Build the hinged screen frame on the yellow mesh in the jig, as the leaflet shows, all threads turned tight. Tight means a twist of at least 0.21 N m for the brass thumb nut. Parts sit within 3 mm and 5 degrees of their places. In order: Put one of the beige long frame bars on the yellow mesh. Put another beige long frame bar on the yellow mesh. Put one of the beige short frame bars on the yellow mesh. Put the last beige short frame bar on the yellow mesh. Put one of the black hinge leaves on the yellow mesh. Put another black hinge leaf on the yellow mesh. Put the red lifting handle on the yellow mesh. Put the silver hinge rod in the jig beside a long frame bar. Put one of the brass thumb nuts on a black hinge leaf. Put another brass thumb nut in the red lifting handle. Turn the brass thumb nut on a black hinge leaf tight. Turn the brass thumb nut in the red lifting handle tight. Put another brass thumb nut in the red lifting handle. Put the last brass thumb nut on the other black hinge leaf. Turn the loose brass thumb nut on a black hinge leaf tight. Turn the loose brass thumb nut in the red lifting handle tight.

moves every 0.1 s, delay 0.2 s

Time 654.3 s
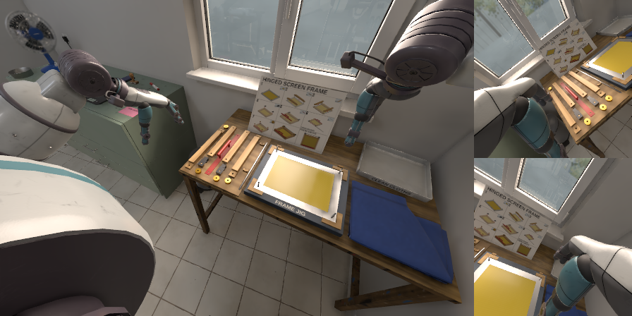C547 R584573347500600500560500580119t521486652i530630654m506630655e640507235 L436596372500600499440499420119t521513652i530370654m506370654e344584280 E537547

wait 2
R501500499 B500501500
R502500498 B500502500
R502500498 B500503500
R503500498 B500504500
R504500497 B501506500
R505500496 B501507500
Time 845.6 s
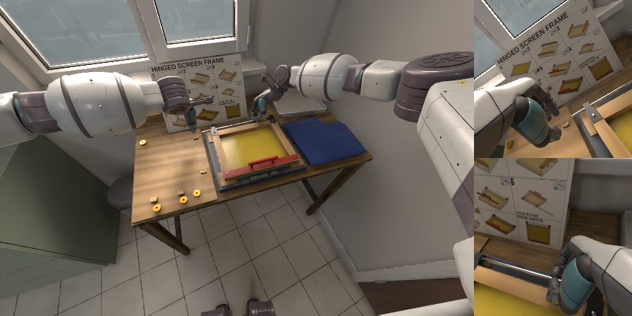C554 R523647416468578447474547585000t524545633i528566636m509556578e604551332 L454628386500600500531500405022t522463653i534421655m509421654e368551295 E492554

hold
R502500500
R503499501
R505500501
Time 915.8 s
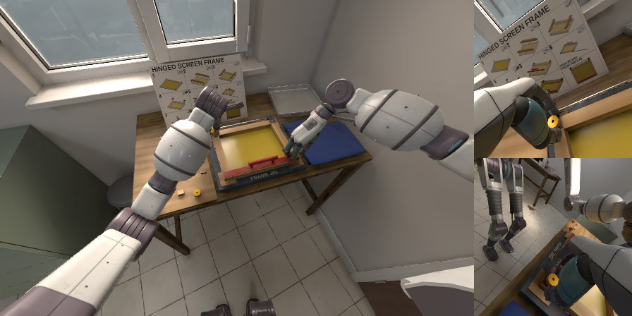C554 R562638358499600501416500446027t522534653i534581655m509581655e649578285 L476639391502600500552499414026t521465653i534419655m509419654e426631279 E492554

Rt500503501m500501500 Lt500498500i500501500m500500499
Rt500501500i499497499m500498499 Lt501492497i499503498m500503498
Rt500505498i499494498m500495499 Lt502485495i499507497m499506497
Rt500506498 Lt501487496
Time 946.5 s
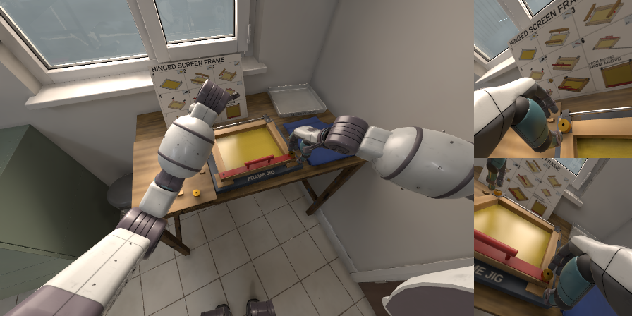C554 R562638358499600502479498598042t522527653i534589654m509589655e662575263 L467634389499600500566501425040t521472653i534412655m509412655e433631280 E492554

L492511501500517500500e468498491
L494514501500512500500e479500491
L497514501500506499500
L500508500
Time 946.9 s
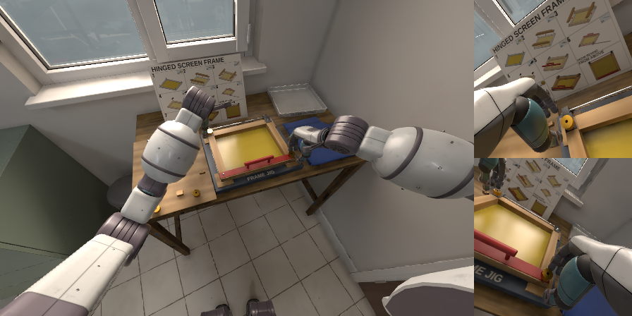C554 R562638358499600501479498598042t522527653i534589654m509589655e662575263 L462639390499600500545500411040t521472653i534412655m509412655e419631275 E492554

L500504499500501500500
hold
hold
hold
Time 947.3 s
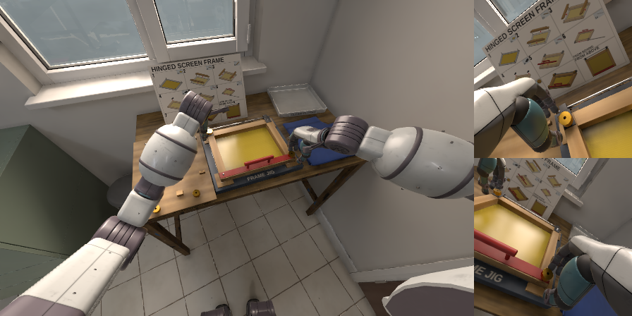C554 R561638358499600502479498598042t522527653i534589654m509589655e661576263 L462641390499600500543500410040t521472653i534412655m509412655e418632274 E492554

L501500501
L502500501
L503499501
hold
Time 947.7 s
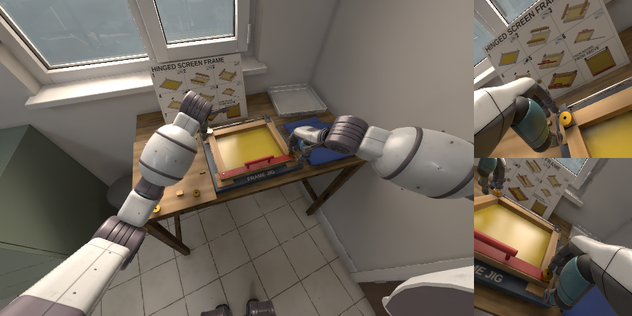C554 R561638358499600502479498598042t522527653i534589654m509589655e661576263 L463641390500600500543500410040t521472653i534412655m509412655e419632274 E492554

L502500501
L503500501
hold
L503500500
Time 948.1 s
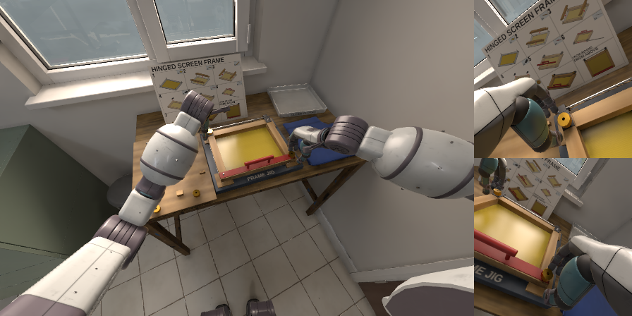C554 R561638358499600502479498598042t522527653i534589654m509589655e661576263 L463641390500600500543500410040t521472653i534412655m509412655e419632275 E492554

L503500500
L500500500
hold
hold
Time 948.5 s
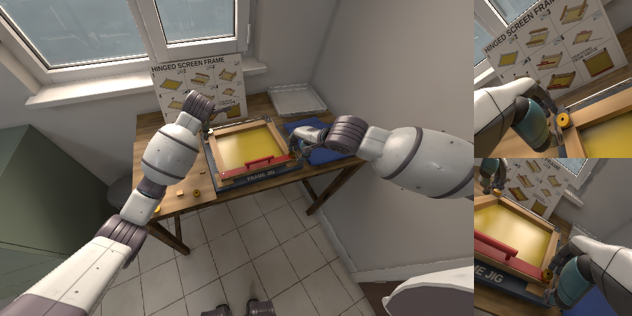C554 R561638358499600502479498598042t522527653i534589654m509589655e661576263 L464641390500600500543500410040t521472653i533412655m509412655e420632275 E492554

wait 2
Li501500499
hold
L500497499
L498493499
L498488499500499500500
L499484500500497500500i500500501
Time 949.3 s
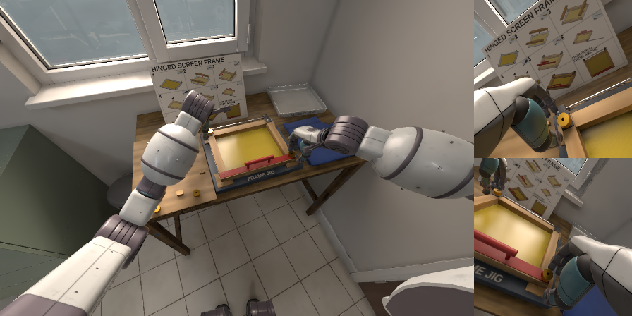C554 R561638358499600502479498598042t522527653i534589654m509589655e661576263 L464640390500600500543500410041t521473653i534412654m509412655e419632275 E492554

L505483500500495499500i499500501e503493511
L510484500500492499500e500488516
L515490500500490500500e504490516
L518497500500490500500e514495512
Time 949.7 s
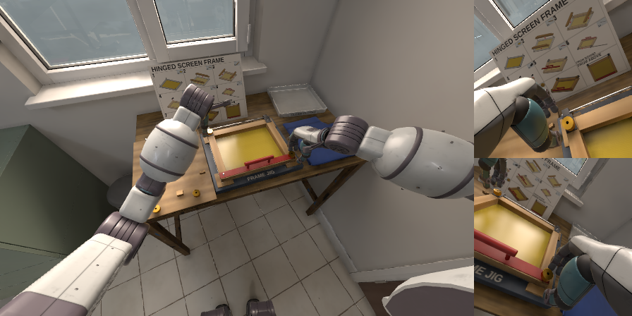C554 R561638358499600502479498598042t522527653i534589654m509589655e661576263 L464635390500600500547500412041t521473653i534412655m509412655e420630277 E492554

L516506500500491500500
L511511500500493500500
L506514500499496500500
L501512500
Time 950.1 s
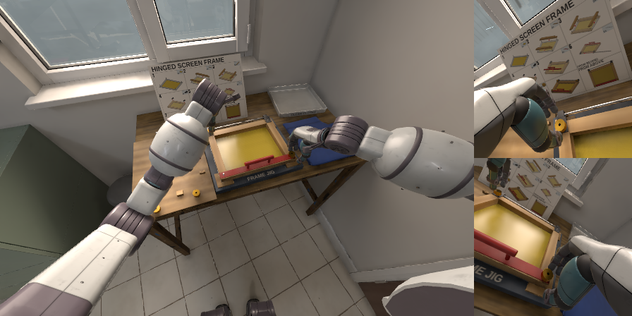C554 R561638358499600502479498598042t522527653i534589654m509589655e661576263 L470633390501600501559500419041t521473653i533412655m509412655e424628282 E492554

L500508500
hold
hold
L500500500t500498500i500503500m500503500
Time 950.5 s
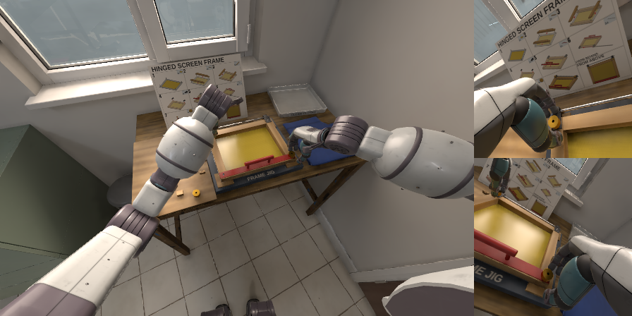C554 R561638358499600502479498598042t522527653i534589654m509589655e661576263 L472638390501600500562499421041t521473653i533412655m509412655e427629281 E492554

Lt500495500i500506500m500506500
Lt500491500
Lt500491500i500506500m500506500
Lt500496500i500506500m500506500
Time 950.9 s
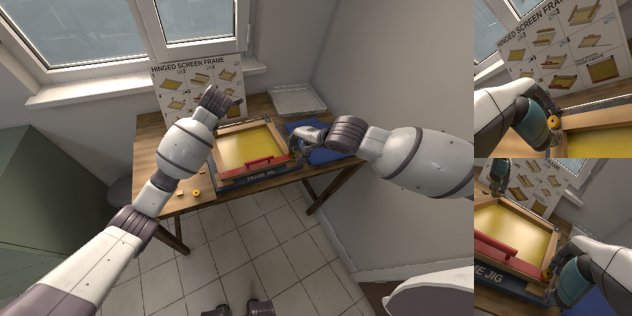C554 R561638358499600502479498598042t522527653i534589654m509589655e661576263 L472638390501600500562499421033t521470653i533416655m509416655e427630281 E492554

Lt500497500
Lt500499499i500502499m500501499
Lt501494498i500503498m500502498
Lt501491498i499505498m500504498
Lt501489497i499506498m500505498
